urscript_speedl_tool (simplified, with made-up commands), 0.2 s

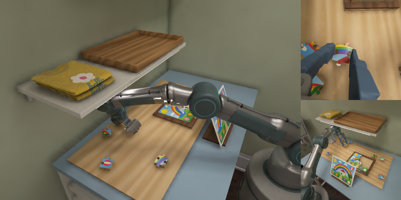R -90 641 753, 37 87 33, 61 4 -79, 44. Base. Camera 694, -1 54 84, 100 1 0

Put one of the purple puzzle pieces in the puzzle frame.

speedl(in_tool([0.047, 0.065, 0.044, 0.21, 0.04, 1.03]), a=5)
rq_move(157)
set_base([0.000, 0.000, 0.00])
